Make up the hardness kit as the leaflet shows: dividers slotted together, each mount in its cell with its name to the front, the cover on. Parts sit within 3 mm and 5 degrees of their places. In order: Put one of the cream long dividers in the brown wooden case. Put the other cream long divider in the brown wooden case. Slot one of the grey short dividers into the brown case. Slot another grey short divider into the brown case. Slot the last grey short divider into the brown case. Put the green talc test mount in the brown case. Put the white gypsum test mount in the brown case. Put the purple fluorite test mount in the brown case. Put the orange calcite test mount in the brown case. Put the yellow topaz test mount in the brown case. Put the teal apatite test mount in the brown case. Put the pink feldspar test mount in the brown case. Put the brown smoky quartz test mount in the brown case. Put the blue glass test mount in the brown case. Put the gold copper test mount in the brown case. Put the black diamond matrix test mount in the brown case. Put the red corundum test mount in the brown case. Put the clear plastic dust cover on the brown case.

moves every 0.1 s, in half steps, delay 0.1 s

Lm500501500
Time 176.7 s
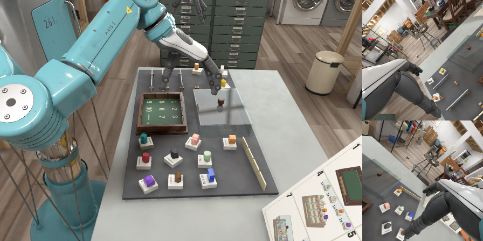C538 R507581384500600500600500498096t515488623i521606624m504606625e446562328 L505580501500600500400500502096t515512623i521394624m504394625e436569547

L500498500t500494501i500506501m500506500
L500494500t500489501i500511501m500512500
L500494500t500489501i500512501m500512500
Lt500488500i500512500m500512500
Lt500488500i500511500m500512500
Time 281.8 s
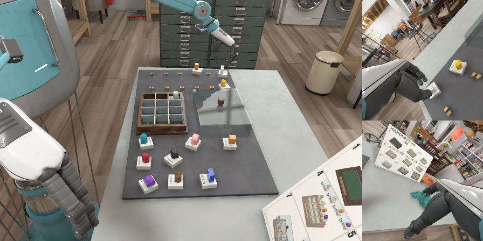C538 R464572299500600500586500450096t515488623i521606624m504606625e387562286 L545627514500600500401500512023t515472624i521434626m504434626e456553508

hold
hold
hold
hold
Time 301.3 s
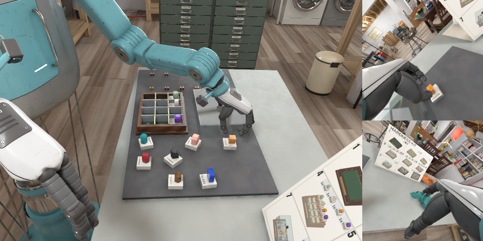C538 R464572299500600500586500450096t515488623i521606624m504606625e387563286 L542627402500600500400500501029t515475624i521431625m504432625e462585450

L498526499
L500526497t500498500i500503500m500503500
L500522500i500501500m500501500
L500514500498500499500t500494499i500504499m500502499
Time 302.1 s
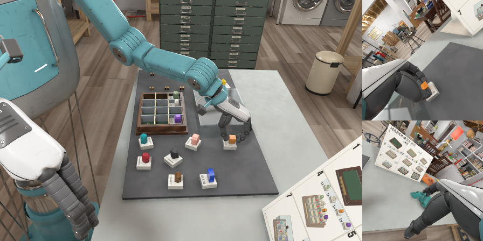C538 R464572299500600500586500450096t515488623i521606624m504606625e387563286 L542634402500600500400500501021t515471624i521435625m504435625e461586450

Lt500496500i500504500
Lt500495500i500504500m500505500
Lt500501500i500505500m501500500
Lt500497499i500502499m500501499
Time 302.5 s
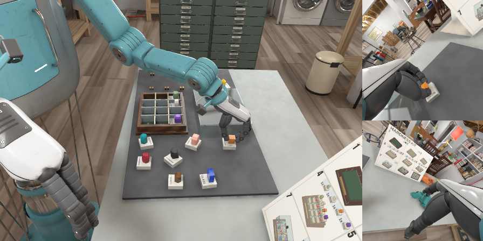C538 R464572299500600500586500450096t515488623i521606624m504606625e387563286 L542634402500600500400500501016t515469625i521438626m504438626e461586450

Lt500493498i500504499m500502499
Lt501488497i499504498m500503499
Li499505498
Li499506498m500504499
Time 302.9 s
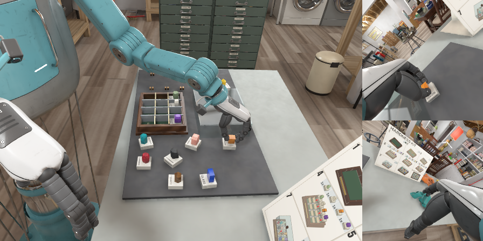C538 R464572299500600500586500450096t515488623i521606624m504606625e387563286 L542634402500600500400500501015t515468624i521439625m504438625e461586450

Li500507498
hold
hold
L500474500
L500448500
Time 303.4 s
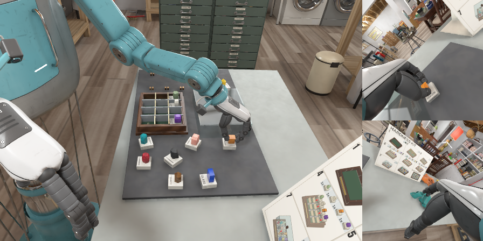C538 R464572299500600500586500450096t515488623i521606624m504606625e387563286 L541633402500600500400500501014t515468624i521439625m504439625e461586450

L502428501
L499426502
L485448511
L465478526502498501500
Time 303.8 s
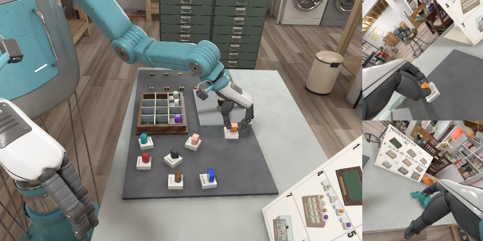C538 R464572299500600500586500450096t515488623i521606624m504606625e387562286 L541619402501600499400501501014t515468624i521439625m504439625e463585452

L434496549e458518559
L410500568499496502500e437522580
L394502581499494502500e419520592
L389502584500494503500
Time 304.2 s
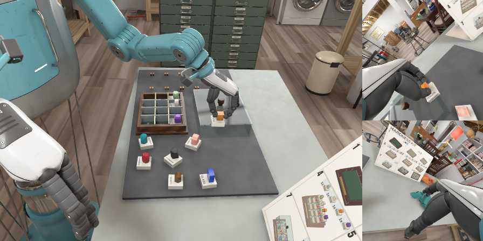C538 R464572299500600500586500450096t515488623i521606624m504606625e387562286 L529618411500600499400500500014t515468624i521439625m504439625e455588462

L390504583502494501500
L397506578502494501500
L421506559
L449506538500498503500
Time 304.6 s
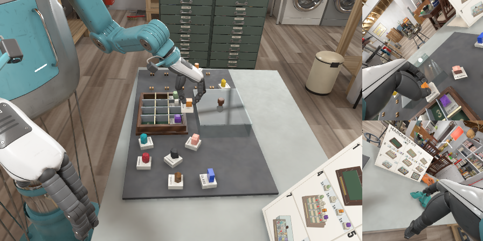C538 R464572299500600500586500450096t515488623i521606624m504606625e386562286 L506618428500600499400500496014t515468624i521439625m504439625e435589480

L476504519
hold
hold
hold
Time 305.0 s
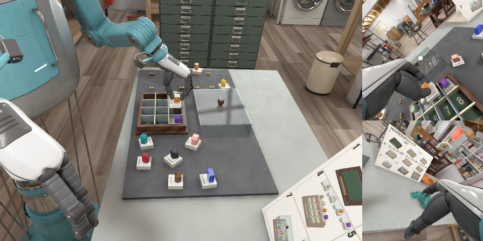C538 R464572299500600500586500450096t515488623i521606624m504606625e387562286 L500619433499600499400499495014t515468624i521439625m504439625e428588486

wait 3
L501506498503498500500
L501512498506498500500
L501518498
L500520500503500500500
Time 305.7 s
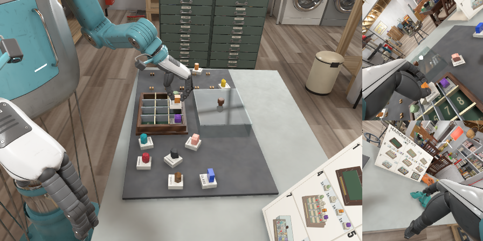C538 R464572299500600500586500450096t515488623i521606624m504606625e387562286 L500620433499600502400499494014t515468624i521439625m504439625e428588484

L500520500
L498520499
L498520499
L500522500e499498504
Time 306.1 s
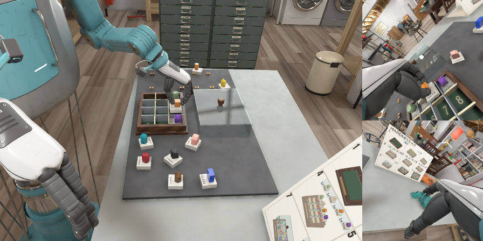C538 R464572299500600500586500450096t515488623i521606624m504606625e387562286 L500625433499600503400499494014t515468624i521439625m504439625e427589484

L502524501
L502522501
L500518500
L498514499t500490497m501505498
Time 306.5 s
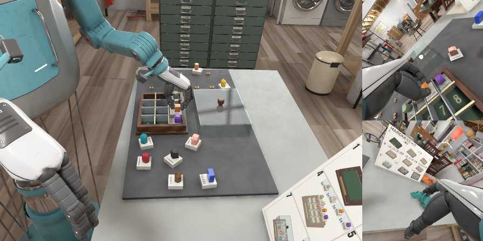C538 R464572299500600500586500450096t515488623i521606624m504606625e387562286 L500629433499600503400499494014t515468624i521439625m504439625e427588484

L498510499
L500506500
hold
hold
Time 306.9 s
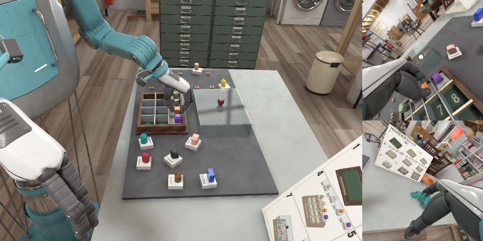C538 R464572299500600500586500450096t515488623i521606624m504606625e387562286 L500631433499600502400499494014t515468624i521439625m505439625e426589484

hold
Lt500495499i500503499m500502499
Lt500499500i500500501m500501500
Lt500501500i500499500m500499500
Lt500502500i500498500m500498500
Lt500502500i500498500m500497500
Lt500503500i500497500m500497500
Lt500503500i500497500m500497500
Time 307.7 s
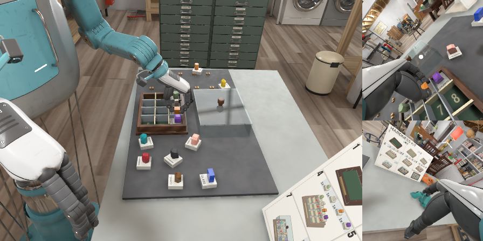C538 R464572299500600500586500450096t515488623i521606624m504606625e387562286 L500631433499600503400499494019t515471625i521437626m505437625e426589484

Li500497500m500497500
hold
hold
L500488500i500499500
L500466500
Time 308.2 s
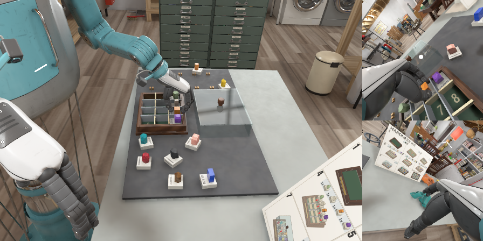C538 R464572299500600500586500450096t515488623i521606624m504606625e387562286 L500631433499600503400499494025t515474625i521434626m504433625e426589484

L506450508
L517446520500498500500
L539458544500494500500
L561478573499490502500
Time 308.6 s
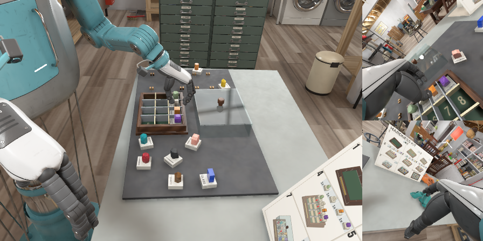C538 R464572299500600500586500450096t515488623i521606624m504606625e387562286 L502621436500600502400500493026t515474625i521433626m504433625e430587487

L580494597499488502500
L593500610498488499500e534468537
L600502617498486499500e540466534
L600504620498486499500
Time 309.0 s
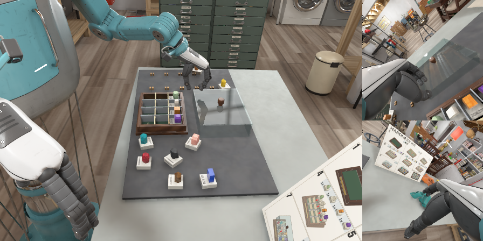C538 R464572299500600500586500450096t515488623i521606624m504606625e387562286 L520620456499600501401499484026t515474625i521433626m504433625e437581494

L596512616500486497500
L588526606500486497500
L571532587500488497500
L549532557500492497500
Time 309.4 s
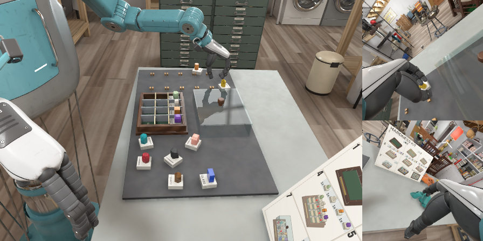C538 R464572299500600500586500450096t515488623i521606624m504606625e386562286 L537623477499600500403499476026t515474625i521433626m504433625e444577495

L527524530
L509512511
hold
hold
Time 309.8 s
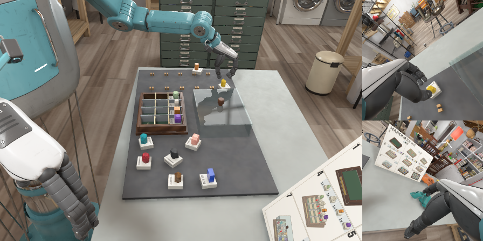C538 R464572299500600500586500450096t515488623i521606624m504606625e386562286 L544627486500600499404500472026t515474625i521433626m504433625e449576494

hold
hold
L500510500
L499518502
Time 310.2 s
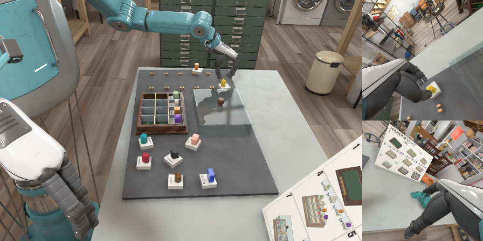C538 R464572299500600500586500450096t515488623i521606624m504606625e387562286 L544627485500600500404500472026t515474625i521433626m504433625e449576494

L499526502
L500526500t500496500i500503500m500503500
L498522499t500496499i500503499m500501499
L500514497t501492498i499505499m500503499
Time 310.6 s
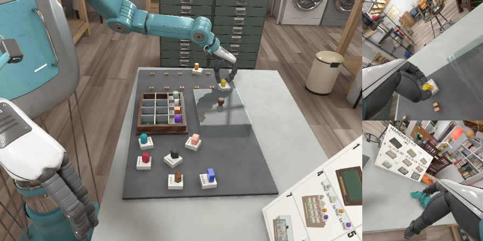C538 R464572299500600500586500450096t515488623i521606624m504606625e387562286 L544633486500600500404500472021t515471624i521435625m504435625e449577492

L500508500t500499500i500501500m500501500
Lt500497500i500502500m500502500
Lt500495499i500504499m500502500
Lt500501500i500501500m499500500
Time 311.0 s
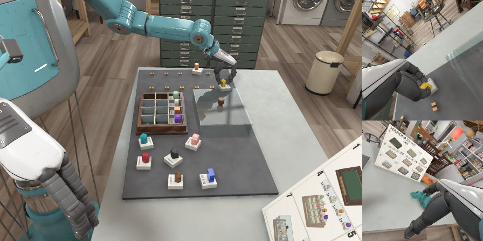C538 R464572299500600500586500450096t515488623i521606624m504606625e387562286 L544634486500600500404500472016t515468624i521437625m505436625e449578492

Lt500498500i500502500m500501500
Lt500495499i500504499m500502500
Lt500495499i500504499
Lt500495499i500504499
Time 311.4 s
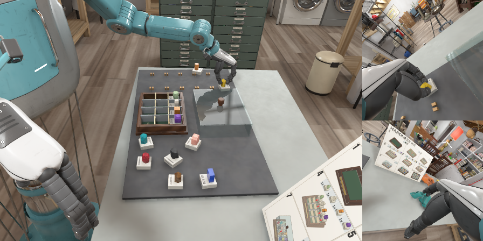C538 R464572299500600500586500450096t515488623i521606624m504606625e387562286 L544634486500600500404500472013t515466624i521439625m504438625e449578492

Lm500502499
Lt501495499
Lt501494498i499504499m500503499
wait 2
L500474500
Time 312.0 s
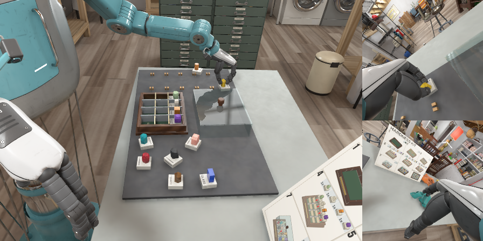C538 R464572299500600500586500450096t515488623i521606624m504606625e387562286 L544634486500600500404500472011t515465624i521440625m504438625e449578492

L498448499
L497428497500506500500
L494426492500512500500
L487448484500522500500i500505499
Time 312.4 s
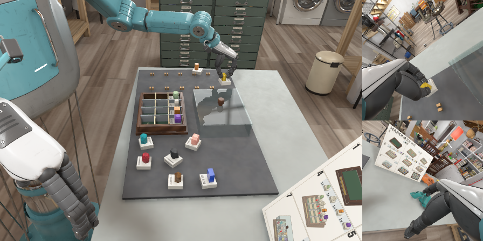C538 R464572299500600500586500450096t515488623i521606624m504606625e387562286 L543625485500600500404500474011t515465623i521440625m504439625e448575495

L480478478500534500500t500493498
L473496470500548503500i500506498
L467500462499560502500
L458500451499572502500t501492498m500503499
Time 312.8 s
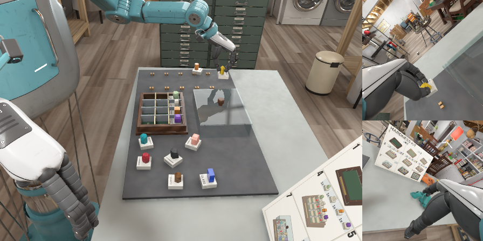C538 R464572299500600500586500450096t515488623i521606624m504606625e386562286 L539618480500600500400500503011t515465623i521440625m504439625e445569503

L450500444500582500500
L447500439500592500500
L444500436499598502500
L444500436497598503500
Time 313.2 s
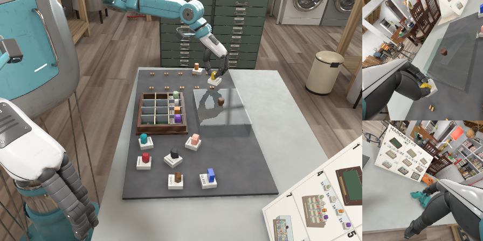C538 R464572299500600500586500450096t515488623i521606624m504606625e386562286 L528618468500600501420500560011t515465624i521440625m504439625e444561509

L442500435499598502500
L444500434499600502500
L444500434499600502500
L444500434499600502500
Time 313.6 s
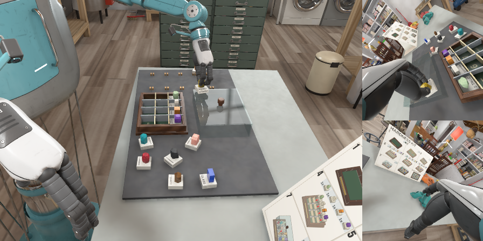C538 R464572299500600500586500450096t515488623i521606624m504606625e387562286 L516618454500600501479499598011t515465624i521440625m504439625e452559507

L442500432499600502500
L444498434500600503500
L442498435500598503500
L445500438502596501500
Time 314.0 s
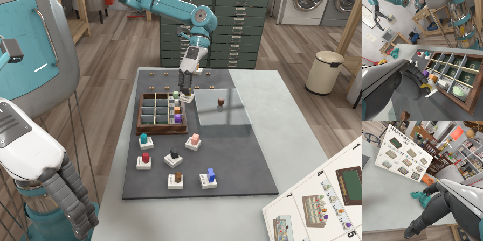C538 R464572299500600500586500450096t515488623i521606624m504606625e387562286 L504618440500600501549499587011t515465624i521440625m504439625e463563497

L448500440500590500500
L456500447500578500500
L462500455502566501500
L470502464502554501500e529502457
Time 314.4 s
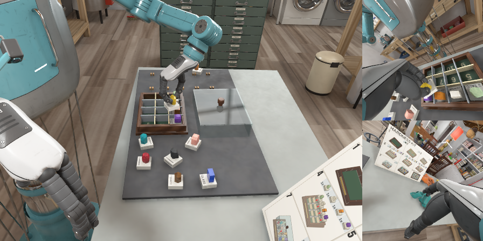C538 R464572299500600500586500450096t515488623i521606624m504606625e387562286 L494618428501600501590499543011t515465624i521440625m504439625e470567484

L476504472500542500500e527492471
L484506481500528500500e518492481
L489504488499516502500e510494488
L494502495e507496495
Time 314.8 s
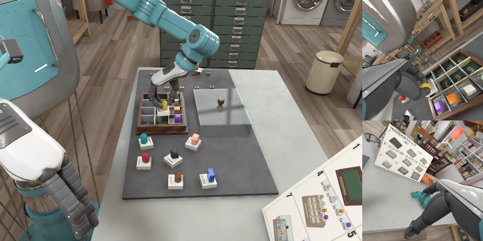C538 R464572299500600500586500450096t515488623i521606624m504606625e387562286 L490619423501600501598499518011t515465624i521440625m504439625e474566480

hold
L500500500500500500500
hold
hold
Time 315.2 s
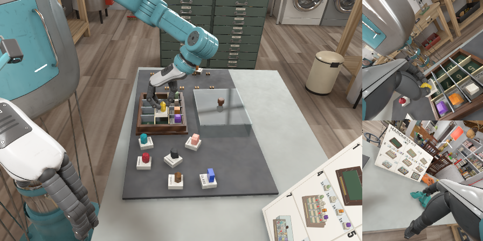C538 R464572299500600500586500450096t515488623i521606624m504606625e387563286 L489619423501600501599499515011t515465624i521440625m504439625e475566479

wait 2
L500504500500500503500
L502510501500498503500
L503516500500498503500
L502520501
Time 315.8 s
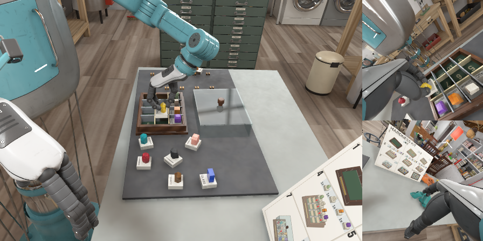C538 R464572299500600500586500450096t515488623i521606624m504606625e387563286 L489621423499600501599501516011t515465624i521440625m504439625e475567478

L500520500
L500520500
L500520500
L500522500
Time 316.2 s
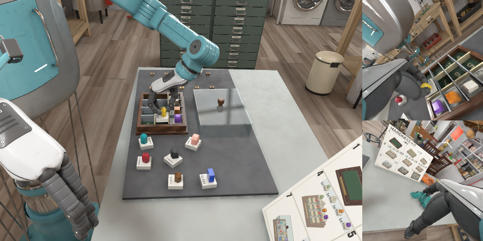C538 R464572299500600500586500450096t515488623i521606624m504606625e387563286 L489626423499600501599501516011t515465624i521440625m504439625e474568477

L500522500
L500522500
L500518500
L500514500
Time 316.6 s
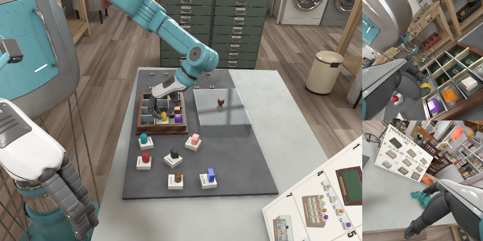C538 R464572299500600500586500450096t515488623i521606624m504606625e387563286 L489630423498600501599501516011t515465624i521440625m504439625e473569476

L500508500
L500504500
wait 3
Lt501496499i500503499m500502499
Lt499500500i500501500m500501500
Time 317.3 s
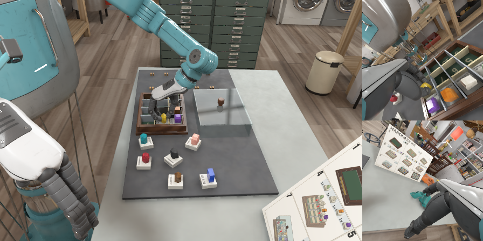C538 R464572299500600500586500450096t515488623i521606624m504606625e387563286 L489631423499600501599501516011t515465624i521440625m504439625e473570476

Lt500501500i500499500m500499500
Lt500502500i500498500m500498500
Lt500503500i500498500m500497500
Lt500504500i500497500m500497500
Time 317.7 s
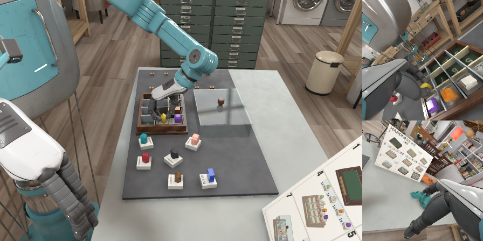C538 R464572299500600500586500450096t515488623i521606624m504606625e387563286 L489631423499600501599501516014t515466623i521438625m504437625e473570476

Lt500505501m500497500
Lt500506501m500499500
Lt500506501
Lt500506501
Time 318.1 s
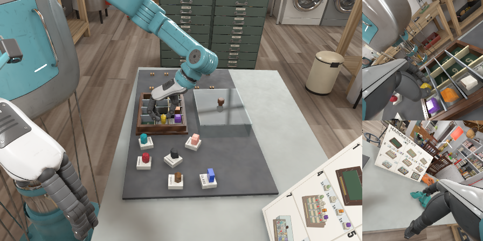C538 R464572299500600500586500450096t515488623i521606624m504606625e387563286 L489631423499600501599501516017t515467623i521436625m504434625e473570476

L500494500t500506501
L500478500
L500462500i500497500m500498500
L500458500
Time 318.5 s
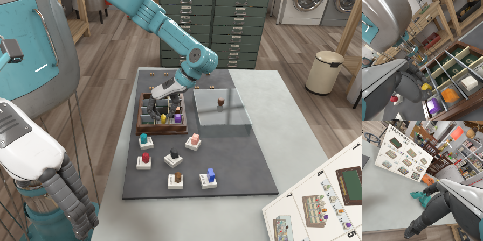C538 R464572299500600500586500450096t515488623i521606624m504606625e387563286 L489628423499600501599501516024t515473624i521435625m504434625e474568477

L493470489499488502500t500501500i500497500m500498500
L480488468500470500500
L463504442500448500500m500499500
L448516419498428499500
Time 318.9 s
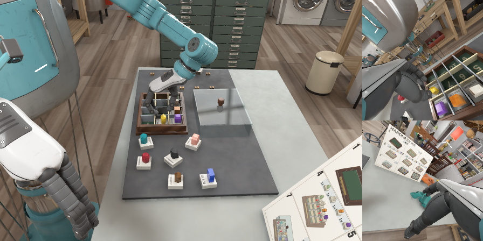C538 R464572299500600500586500450096t515488623i521606624m504606625e387563286 L487623418499600501595501530027t515474624i521432625m504432625e472569479

L445520416498424499500
L453518429498434499500
L471510451498456499500
L487506478498480499500
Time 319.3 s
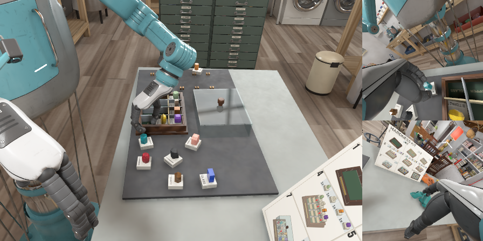C538 R464572299500600500586500450096t515488623i521606624m504606625e387563286 L476627402500600500570500571028t515474624i521432625m504432625e465575480

L497502495
hold
hold
hold
L500508500
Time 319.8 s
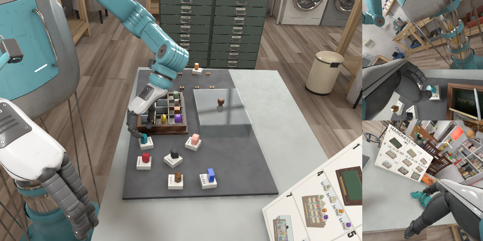C538 R464572299500600500586500450096t515488623i521606624m504606625e387563286 L476627401500600500567500575028t515474624i521432625m504432625e464576480

L502518501
L500526500
L500526500t500498500i500502500m500503500
L500520500m500501500
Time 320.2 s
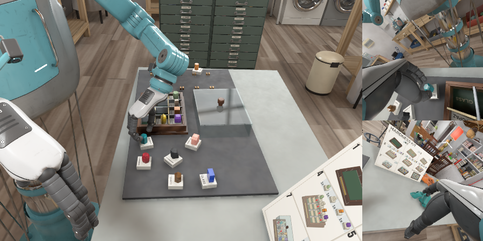C538 R464572299500600500586500450096t515488623i521606624m504606625e387563286 L476631401500600500567500574028t515474624i521432625m504432625e464576480

L500514500t500494499i500504499m500502499
Lt500501500i499500500m500501500
Lt500497500i500502500m500502500
Lt500501501i500500501m500501501
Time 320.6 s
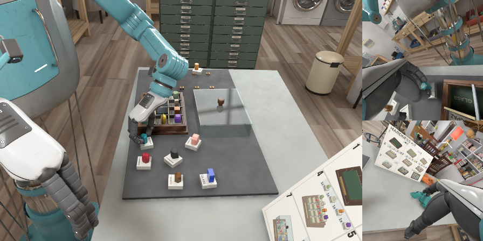C538 R464572299500600500586500450096t515488623i521606624m504606625e387563286 L476634401500600500567500574021t515471624i521435625m504435625e463577479

Lt500497500i500504500m500504500
Lt500497500i500505500m500505500
Lt500496500i500506500m500505500
Lt500496500i500505500m500505500
Lt500499500i500501500m500501500
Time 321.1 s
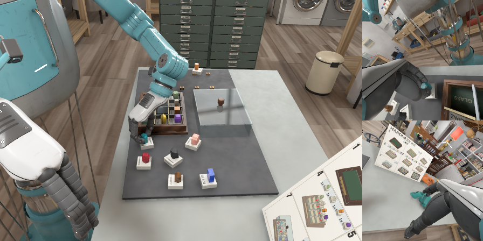C538 R464572299500600500586500450096t515488623i521606624m504606625e387563286 L476634401500600500567500574015t515469624i521439626m504439626e463577479

Lt500495499i500503499m500501499
Lt501491497i500505497m500502498
hold
Lt501490497i499507498m500505499
hold
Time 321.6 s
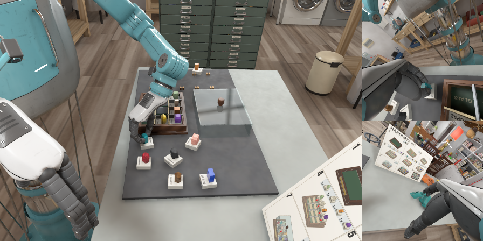C538 R464572299500600500586500450096t515488623i521606624m504606625e387563286 L476634401500600500567500574013t516467624i521440625m504439625e463577479

hold
Lt500490497m501504498
hold
L502496501
